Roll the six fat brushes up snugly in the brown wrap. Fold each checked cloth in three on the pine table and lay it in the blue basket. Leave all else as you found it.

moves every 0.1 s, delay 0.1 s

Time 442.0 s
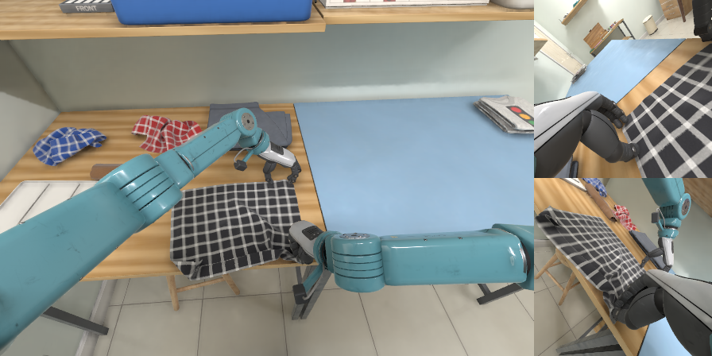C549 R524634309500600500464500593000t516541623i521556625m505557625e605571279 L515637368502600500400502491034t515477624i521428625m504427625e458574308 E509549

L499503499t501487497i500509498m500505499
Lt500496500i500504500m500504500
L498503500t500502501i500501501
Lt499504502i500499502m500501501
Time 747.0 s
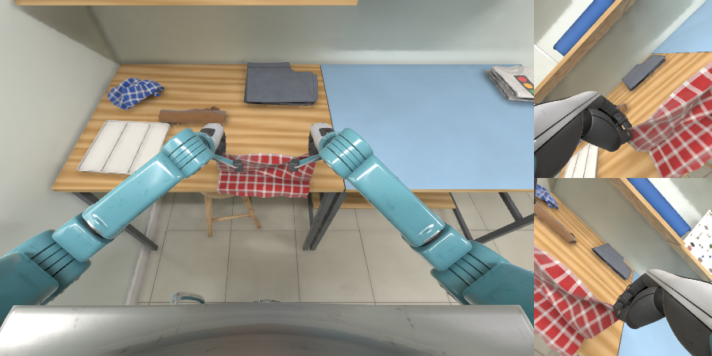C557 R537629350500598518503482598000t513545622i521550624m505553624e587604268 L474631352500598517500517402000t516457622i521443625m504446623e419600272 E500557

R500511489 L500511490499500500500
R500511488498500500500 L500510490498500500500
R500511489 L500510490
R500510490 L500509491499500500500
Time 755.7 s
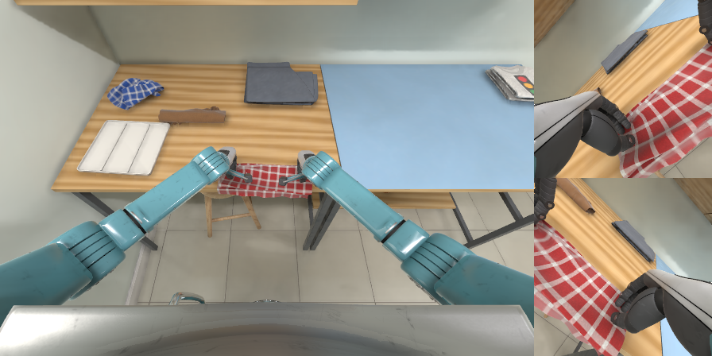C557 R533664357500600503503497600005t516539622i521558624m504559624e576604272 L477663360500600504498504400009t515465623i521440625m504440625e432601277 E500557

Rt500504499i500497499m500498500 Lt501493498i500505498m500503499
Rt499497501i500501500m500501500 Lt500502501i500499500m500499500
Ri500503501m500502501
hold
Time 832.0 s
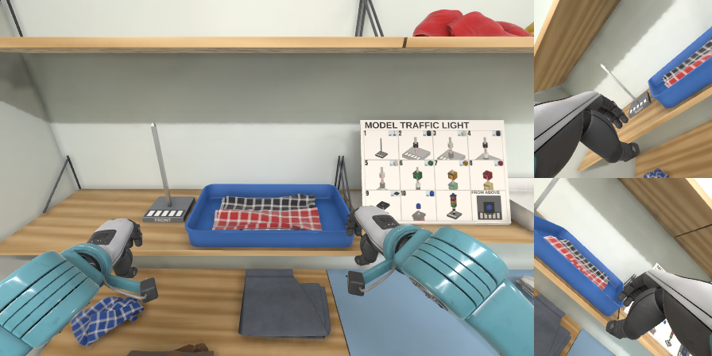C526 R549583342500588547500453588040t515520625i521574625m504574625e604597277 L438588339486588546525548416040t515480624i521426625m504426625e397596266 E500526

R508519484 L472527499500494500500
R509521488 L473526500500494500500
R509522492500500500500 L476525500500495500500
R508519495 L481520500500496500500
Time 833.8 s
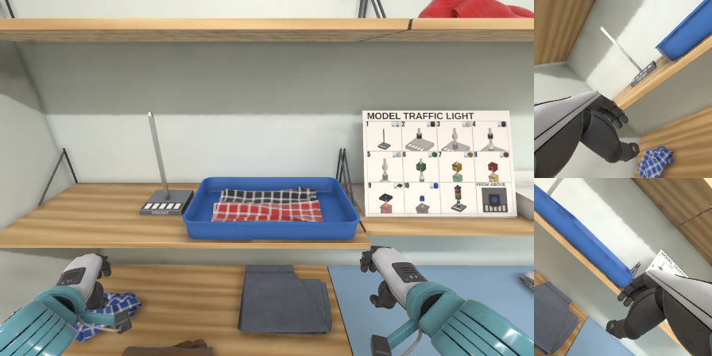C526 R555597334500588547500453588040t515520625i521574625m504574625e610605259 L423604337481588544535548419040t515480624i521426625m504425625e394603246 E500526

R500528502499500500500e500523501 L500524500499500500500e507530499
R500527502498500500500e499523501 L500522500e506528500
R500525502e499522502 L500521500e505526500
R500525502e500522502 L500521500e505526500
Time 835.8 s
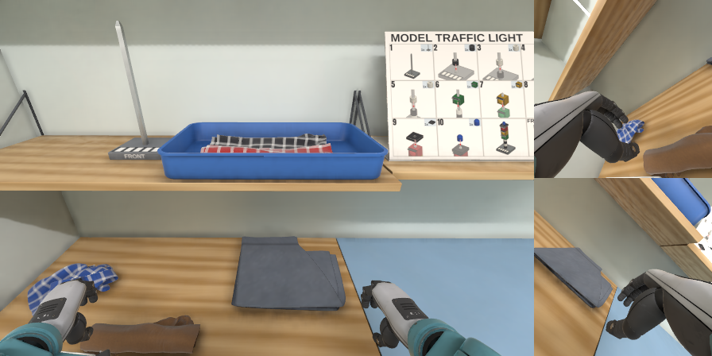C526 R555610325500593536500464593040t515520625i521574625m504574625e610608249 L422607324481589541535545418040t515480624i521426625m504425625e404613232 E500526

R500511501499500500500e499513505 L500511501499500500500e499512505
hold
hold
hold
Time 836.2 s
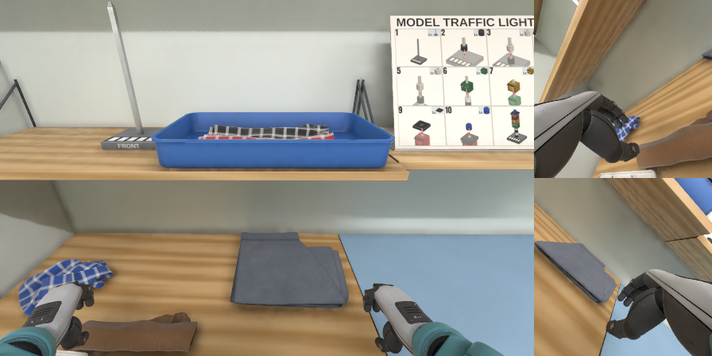C526 R555609323500594535500465594040t515520625i521574625m504574625e610607248 L423606323481590540535544417040t515480624i521426625m504425625e403611232 E500526

hold
hold
E503502
E522510
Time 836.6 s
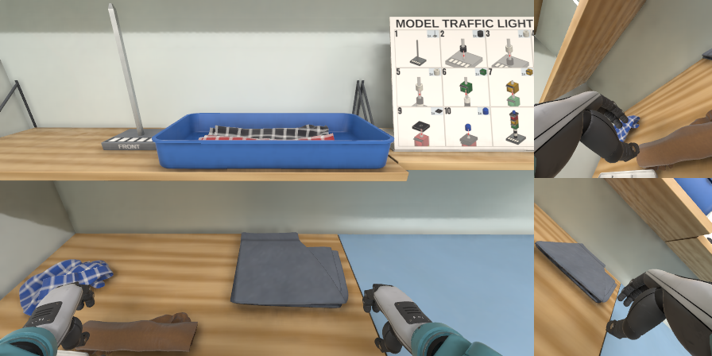C526 R556609323500594535500465594040t515520625i521574625m504574625e610607247 L423606324482590540534544417040t515480624i521426625m504425625e403611233 E500526

E551522
E578534
E588539
E577534
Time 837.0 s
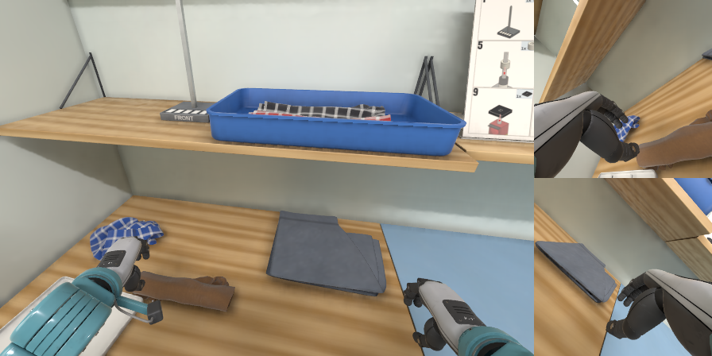C533 R579607306509594534526465590040t515520625i521574625m504574625e611604219 L452604343493590544511544411040t515480624i521426625m504425625e408609261 E516533

E549522
hold
hold
hold
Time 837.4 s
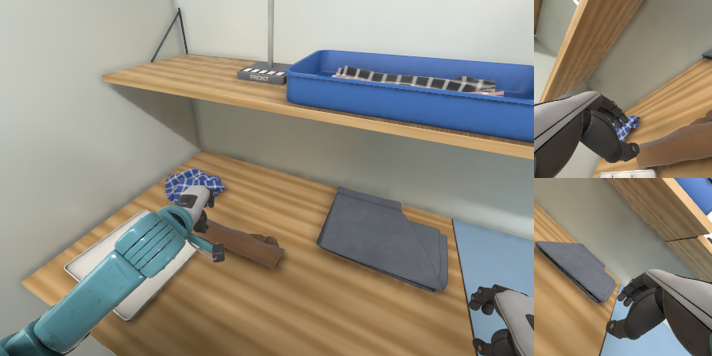C537 R590605293515594531541465585040t515520625i521574625m504574625e607603202 L471603351501590544495544410040t515480624i521426625m504425625e414608277 E526537

hold
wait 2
L500501504
L499501509499500500500
L498502515497499500500
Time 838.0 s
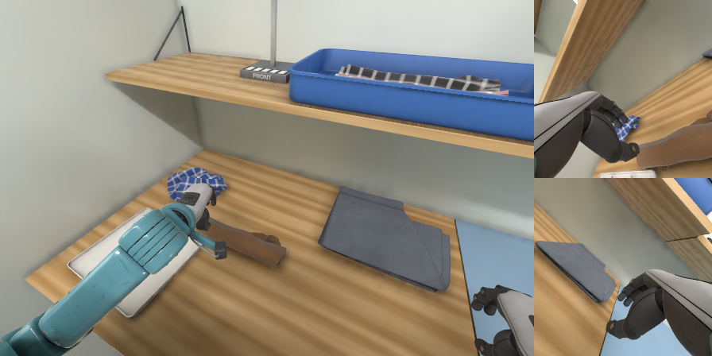C537 R590605293515594532541465584040t515520625i521574625m504574625e607603202 L471603353501590544495544410040t515480624i521426625m504425625e414607278 E526537

L498503520497498500500
L497504525496498500500
L497504528496498500500
L497504529496499499500
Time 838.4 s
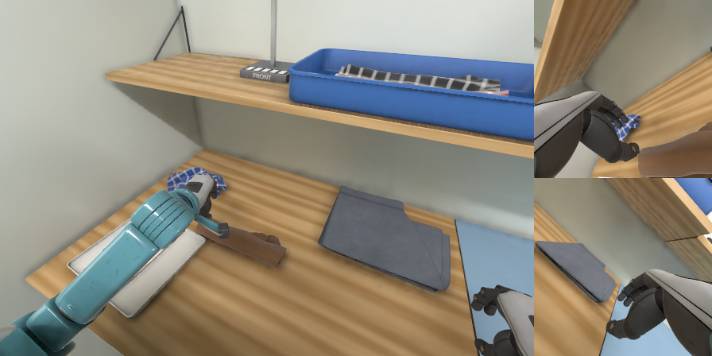C537 R590605293515594531541465584040t515520625i521574625m504574625e607603201 L470605364499593538498538407040t515480624i521426625m504425625e418606285 E526537

L497505529496499499500
L495506528496498500500
L495507528495498500500
L495509527495498500500
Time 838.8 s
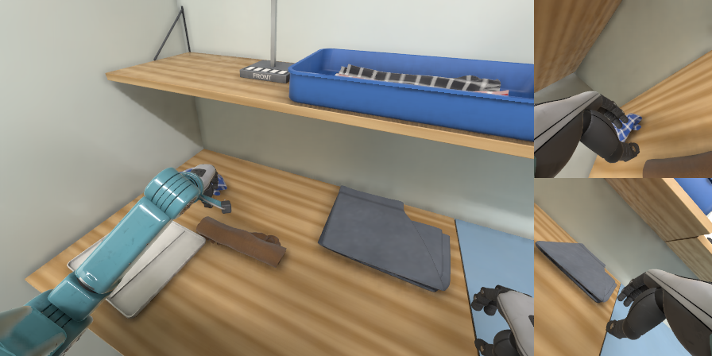C537 R590605293515594531541465584040t515520625i521574625m504574625e607603201 L468608376499595531501531405040t515480624i521426625m504425625e421604292 E526537

L495510527495498500500
L495510527495498499500
L495510527496498500500
L495510524496499500500
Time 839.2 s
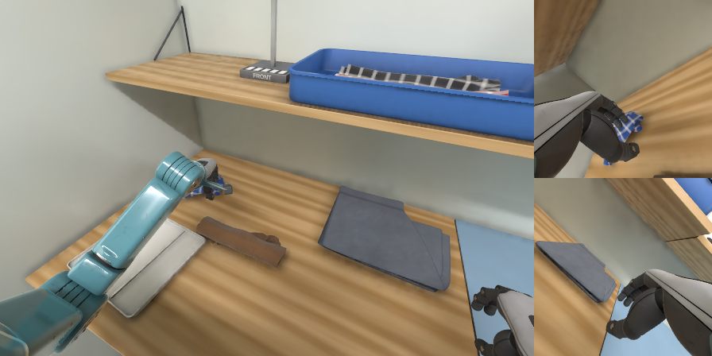C537 R590605293515594531541465584040t515520625i521574625m504574625e607603201 L466612387499597524503524403040t515480624i521426625m504425625e425601299 E526537

L495508521496499500500
L496506516497499500500
L498504510
L499502505
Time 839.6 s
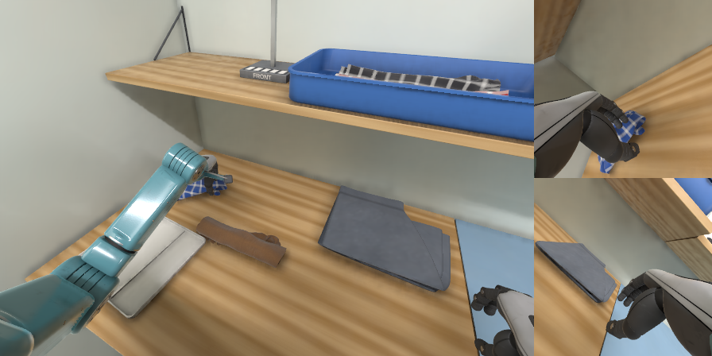C537 R590605293515594531541465584040t515520625i521574625m504574625e607603201 L464615393499598520504520402040t515480624i521426625m504425625e428599303 E526537

L499500502500500500500
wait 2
Lt500503500i500497500m500497500
L500500500500499500500t500505500i500495500m500495500
L499501500501499500500
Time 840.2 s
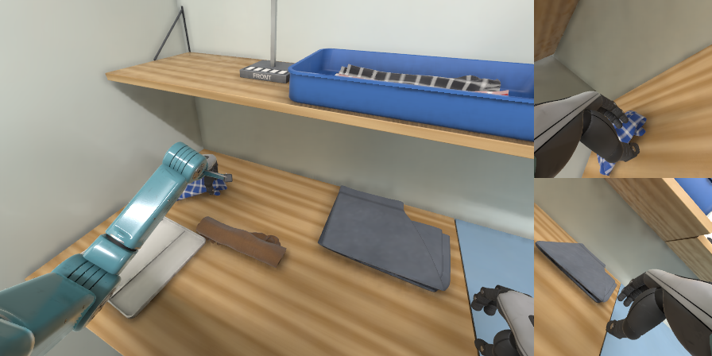C537 R590605293515594531541465584040t515520625i521574625m504574625e607603201 L464615393499598520505520402045t515483624i521423625m504423625e428599303 E526537

L498502501502498500500
L496502502502497500500
L496502502502497500500
L495502502503496501500
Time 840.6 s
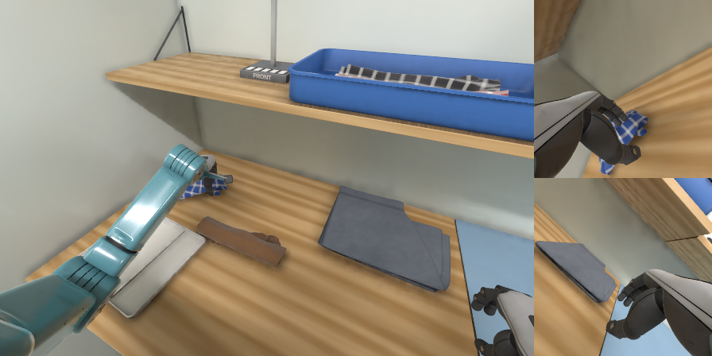C537 R590605293515594531541465584040t515520625i521574625m504574625e607603201 L463615394498597523508523403050t515485624i521421625m504421625e428600302 E526537

L495502502503496501500
L496502502503496500500
L496502502503496500500
L496503502503496501500
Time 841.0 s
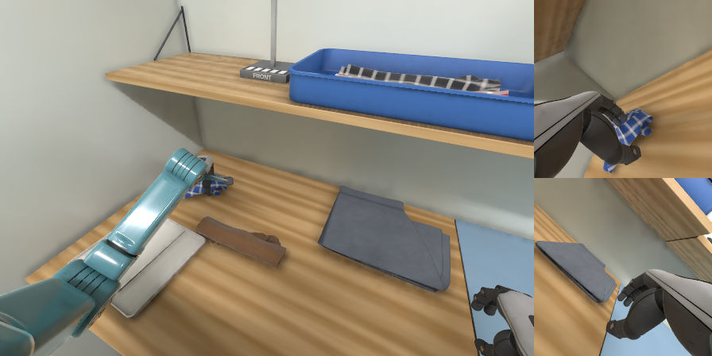C537 R590605293515594531541465584040t515520625i521574625m504574625e607603201 L461616395496596527514527405050t515485624i521421625m504421625e428601301 E526537

L495503502503497501500
L496503502503497500500
L496502503503496500500
L496503503503496501500
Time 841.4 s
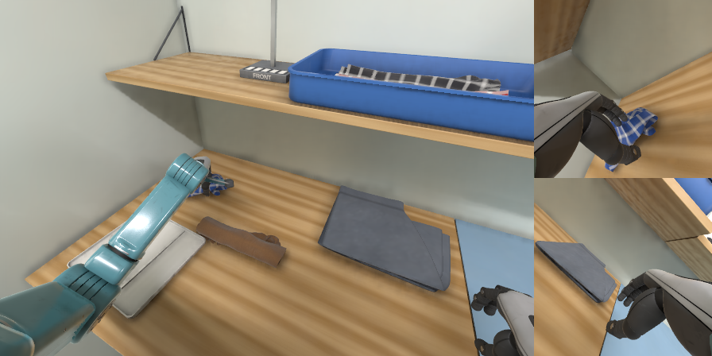C537 R590605293515594531541465584040t515520625i521574625m504574625e607603201 L459617396494595530518531407050t515485624i521421625m504421625e429602300 E526537

L496503503503497501500
L496503502503497500500
L497503502503497500500
L497504503502497501500e500500499
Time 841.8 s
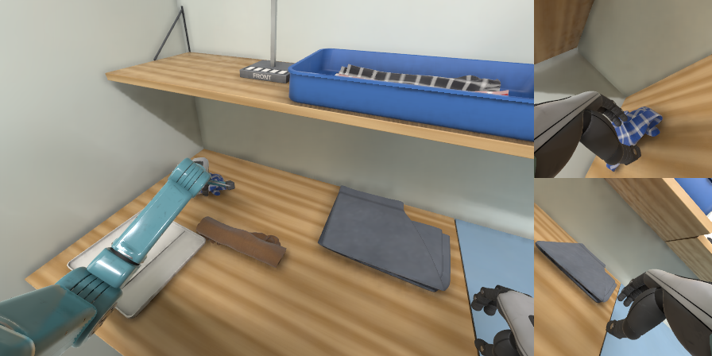C537 R590605293515594531541465584040t515520625i521574625m504574625e607603201 L457618397492594534523535409050t515485624i521421625m504421625e429603299 E526537

L497505503502497501500
L497504503502497501500
L498505502502498500500
L498504502502498500500
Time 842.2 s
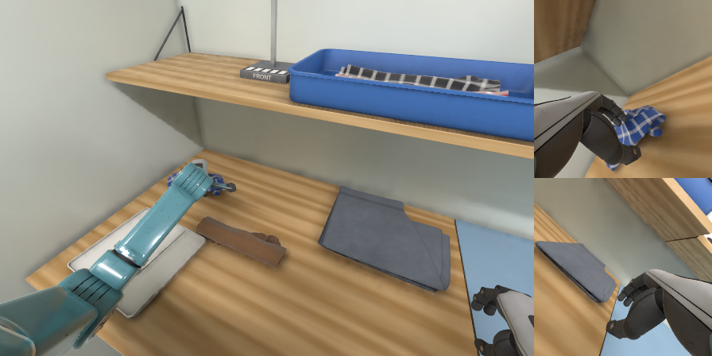C537 R590605293515594531541465584040t515520625i521574625m504574625e607603201 L456620399489592537526538411050t515485624i521421625m504421625e430604299 E526537

L498505502502498500500
L498505503502498501500
L498505503
L498504503501499500500
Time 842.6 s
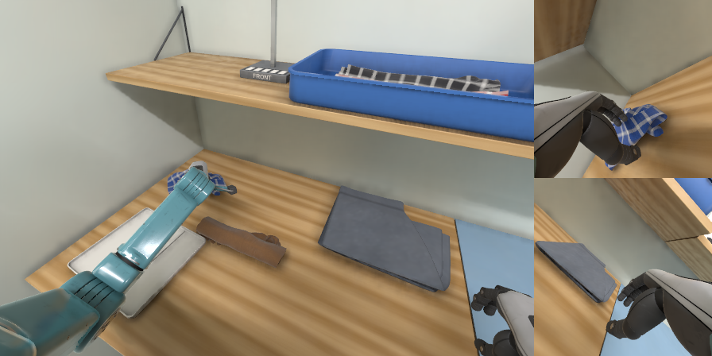C537 R590605293515594531541465584040t515520625i521574625m504574625e607603201 L455622400487591539528541413050t515485624i521421625m504421625e431604298 E526537

L499505502501498500500
L499505502501498501500
L499505502501499501500
L498505502501499500500
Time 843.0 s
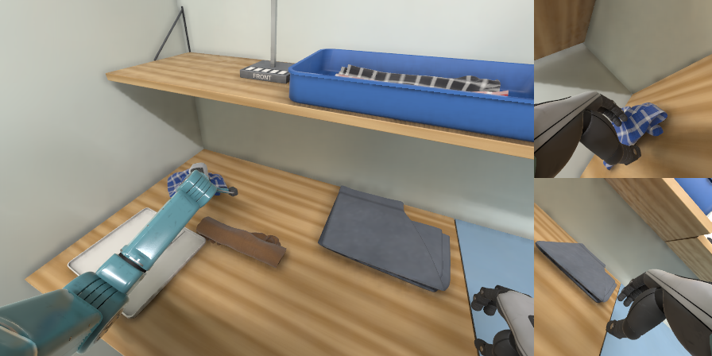C537 R590605293515594531541465584040t515520625i521574625m504574625e607603201 L454624401486591540530542414050t515485624i521421625m504421625e432605298 E526537

L498505502501499500500
L499505502501499500500
L499506502
L499506502
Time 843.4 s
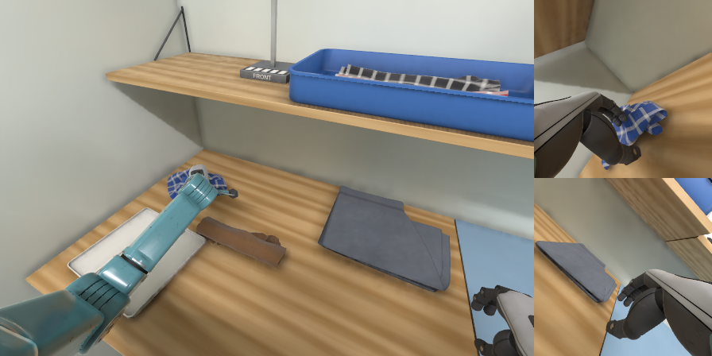C537 R590605293515594531541465584040t515520625i521574625m504574625e607603201 L454626402485590541531543415050t515485624i521421625m504421625e433605298 E526537

L499505502
L499505502
L500504501
hold
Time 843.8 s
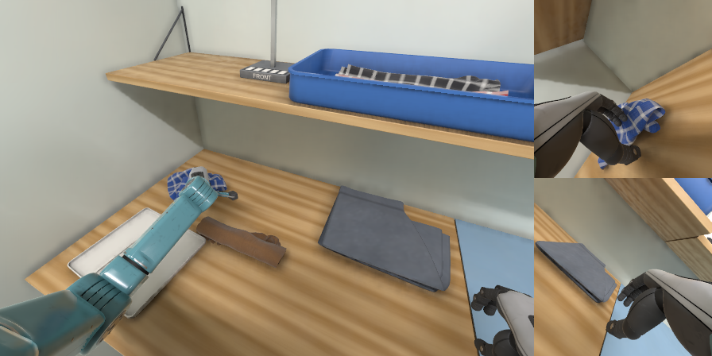C537 R590605293515594531541465584040t515520625i521574625m504574625e607603201 L453629403485590541531543415050t515485624i521421625m504421625e433605298 E526537

hold
Lt500498500
Li500501500
Lt501494500i500503500m500502500
Lt500498500
Lt500498500m500501500
Lt500494500i500504500m500502500
Lt500499500i500501500m500501500
Lt500496500i500503500m500502500
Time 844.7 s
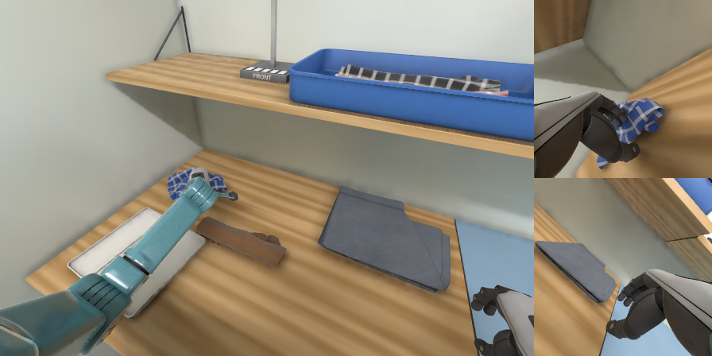C537 R590605293515594531541465584040t515520625i521574625m504574625e607603201 L453629403485590541531543415038t515478624i521427625m504424625e433605298 E526537

Lt500501500i500502500m500502500
Lt500499500i500501500m500501500
Lt500495500i500503500m500502500
Lt500497500i500504500m500505500
Li500504500
Lm500505500
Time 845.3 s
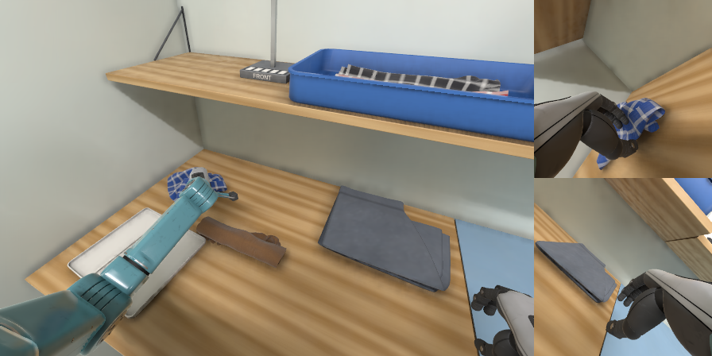C537 R590605293515594531541465584040t515520625i521574625m504574625e607603201 L453629403485590541531543415031t516475624i521430625m504429625e433605298 E526537

Lt500498500m500499500
Lt500493499i500504499m500500499
Lt500497500i500504500m500505500
Lm500504500
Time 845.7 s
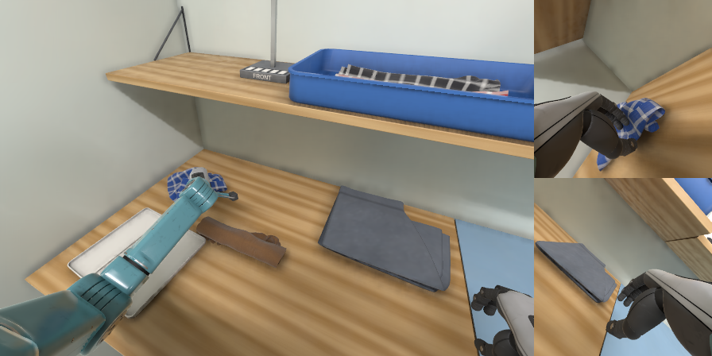C537 R590605293515594531541465584040t515520625i521574625m504574625e607603201 L453629403485590541531543415023t516471624i521434625m504432625e433605298 E526537

Lm500504501
Lt500498500m500499500
Lt500494499i500503499m500501500
Lt500496500i500503500m500505500
Lt500499500i500501500m500502500
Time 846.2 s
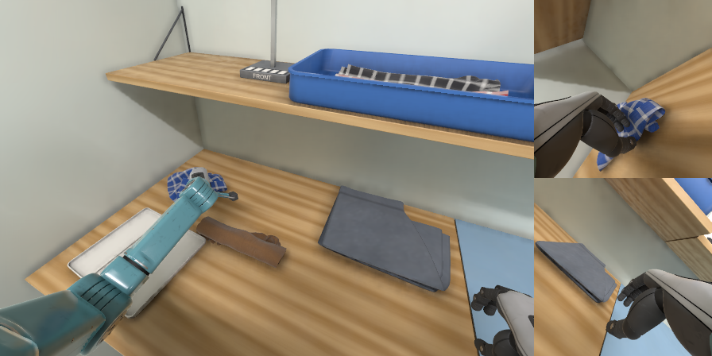C537 R590605293515594531541465584040t515520625i521574625m504574625e607603201 L453629403485590541531543415017t516468624i521437625m504435625e433605298 E526537

Lt500496499i500503499m500502499
Lt500501500i500499500m500501500
Lt500498500i500501500m500502500
Lt500495499i500503500m500503500
Lt500502500i500499500m500499500
Lt500498500i500501500m500501500
Lt499501501m500502500
Lt500499501i500503501m500504501
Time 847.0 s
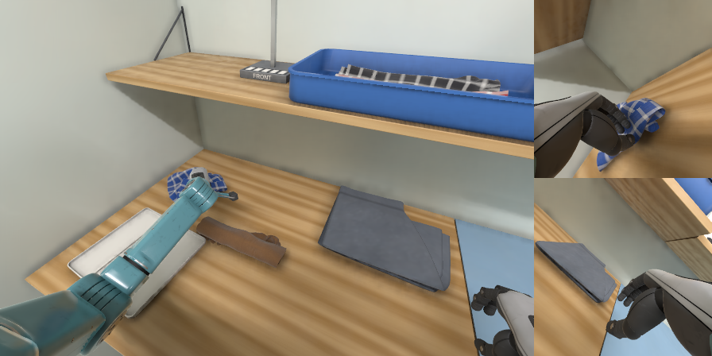C537 R590605293515594531541465584040t515520625i521574625m504574625e607603201 L453629403485590541531543415010t515465624i521440625m504440626e433605298 E526537

Lt500501501i500501501m500501501
Lt500497499i500502499m500501499
Lt499500500i500501500m500501500
Lt499500500m500501500
Lt500497500i500503500m500504500
Li500505500m500505500
Lt500496500i500505500m500505500
Lt500497500i500505500m500505500
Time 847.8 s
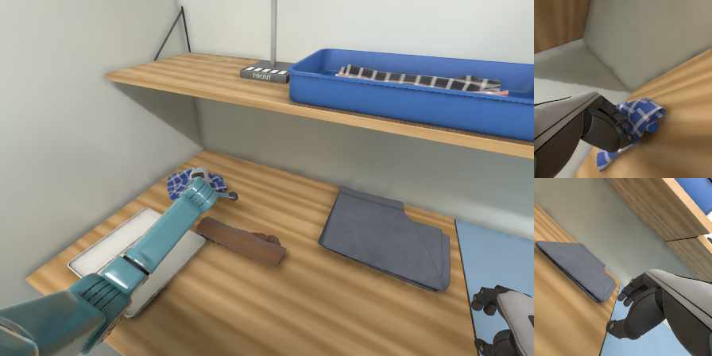C537 R590605293515594531541465584040t515520625i521574625m504574625e607603201 L453629403485590541531543415001t515461624i521445626m504446625e433605298 E526537

Lt500497501i500506500m500505500
Lt500496500i500506499m500505500
Lt500495500i500506499m500505500
Lt500494500
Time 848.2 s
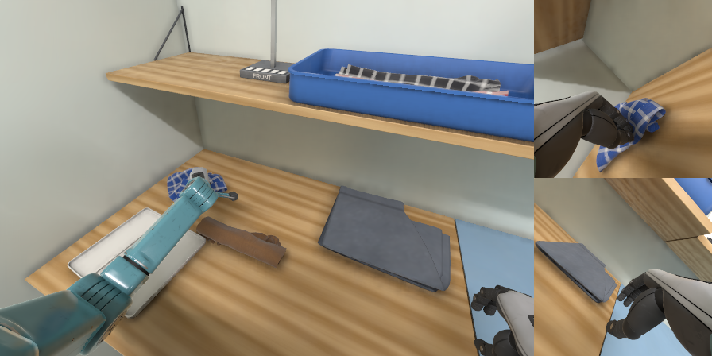C537 R590605293515594531541465584040t515520625i521574625m504574625e607603201 L453629403485590541531543415000t515460625i521449626m504451626e433605298 E526537

Lt500493499
Lt501494498i500504499m500503499
Lt501487496i499507497m500504498
Lt502485495i499509496m500505497
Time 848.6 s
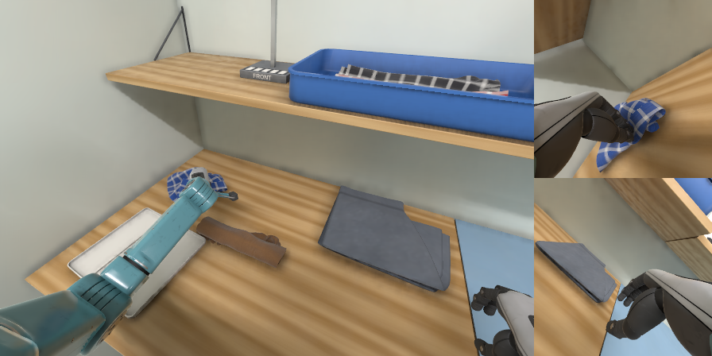C537 R590605293515594531541465584040t515520625i521574625m504574625e607603201 L453629403485590541531543415000t515459626i522450625m504452626e433605298 E526537

hold
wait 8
Lt502488496i498508497m501503498
L500499500499499500500t501498499i499499500m500494500
L500498500497499499500t501514500i499485501m500481501
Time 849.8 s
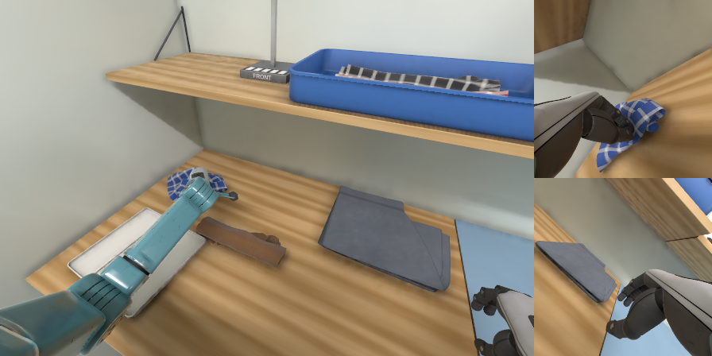C537 R590605293515594531541465584040t515520625i521574625m504574625e607603201 L453629403485591540532542415000t515458625i522449626m503450625e433605298 E526537

L501498499495499498500t501520500i500476500m499474500
L500498499494499498500t500523499i499478500m501479500
L501498499494499498500i499486499m501487499
L501499498494499498500
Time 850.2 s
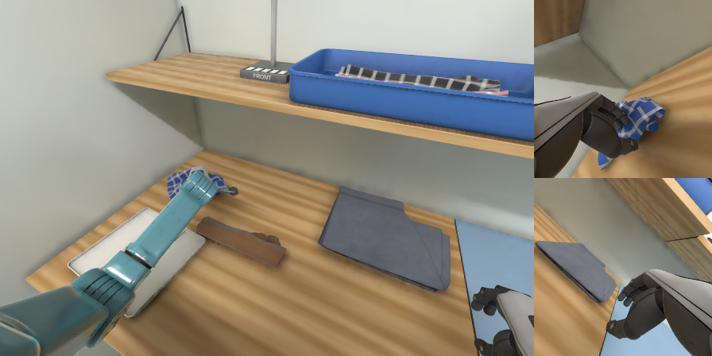C537 R590605293515594531541465584040t515520625i521574625m504574625e607603201 L454628402488594532534534412040t515480624i521425625m504425625e434604300 E526537

L501499498494499498500m500498500
L500499499494499498500i500499500
L500500499493500497500
L501501498493500497500
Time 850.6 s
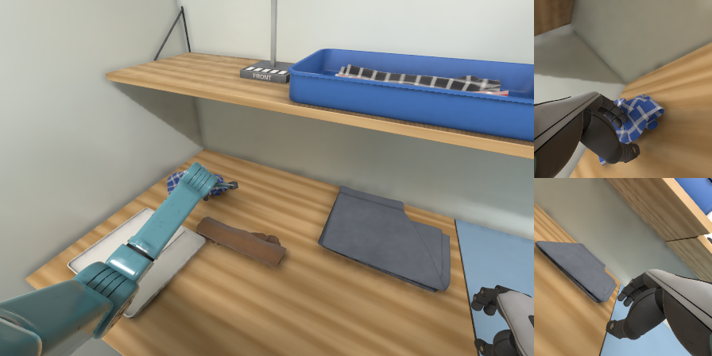C537 R590605293515594531541465584040t515520625i521574625m504574625e607603201 L454628401491597522536524410043t515482624i521424625m504424625e436602303 E526537

L501501498494499498500
L501501498495499498500
L501501499495500498500
L500501499496500499500
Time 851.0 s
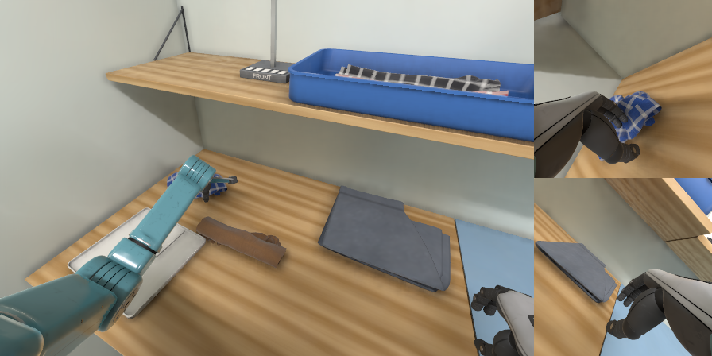C537 R590605293515594531541465584040t515520625i521574625m504574625e607603201 L454628400493599515537517409043t515482624i521424625m504424625e437601304 E526537

L500501500498500499500
hold
L500500500
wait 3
L500502500499500500500
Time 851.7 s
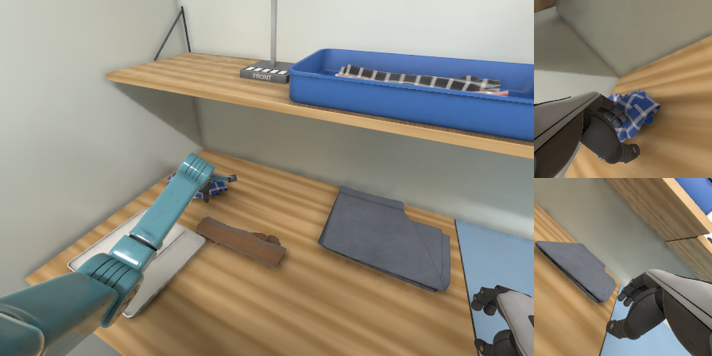C537 R590605293515594531541465584040t515520625i521574625m504574625e607603201 L455629400494599514537515408043t515482624i521424625m504424625e437600305 E526537

L500504500
L500505499
L500504499
L500502500500500499500
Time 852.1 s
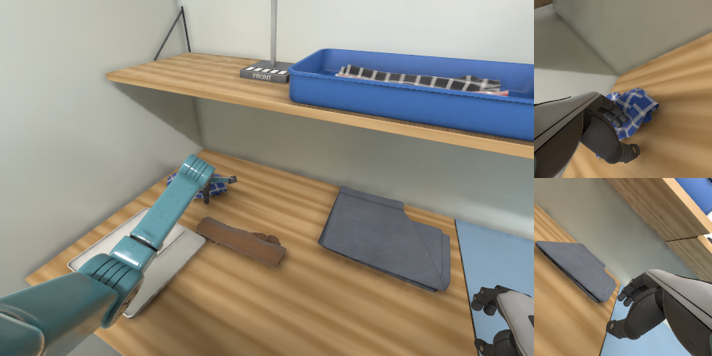C537 R590605293515594531541465584040t515520625i521574625m504574625e607603201 L455630399494599513537514408043t515482624i521424625m504424625e437601305 E526537

hold
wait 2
L500501500
hold
L500502500
